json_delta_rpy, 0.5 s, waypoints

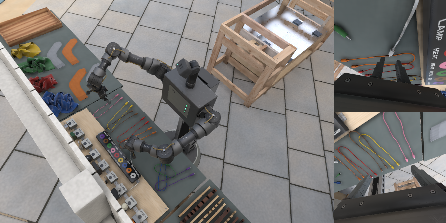R 465 -429 245, -34 6 -94, -18 -98 0, 110. L 495 -62 56, -25 -38 -89, 84 -55 0, 30. Base. Camera 923 640 1745, -41 -38 -83, -77 63 9

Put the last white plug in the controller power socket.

{"right": {"position": {"x": 0.0, "y": -0.1, "z": 0.0}}, "left": {"position": {"x": 0.1, "y": -2.7, "z": -38.5}, "rotation": {"roll": 0.8, "pitch": -0.1, "yaw": -4.8}, "grip": 0.22}}
